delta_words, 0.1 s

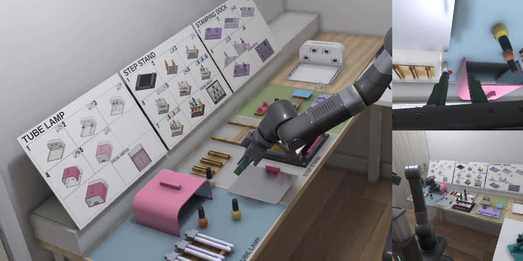R 14 943 1382, -57 80 19, -32 0 -95, 32. Base. Camera 1063, -6 50 86, 99 12 0

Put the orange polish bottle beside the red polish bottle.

R left 39 down 4 near 36 ccw 7 B500500500
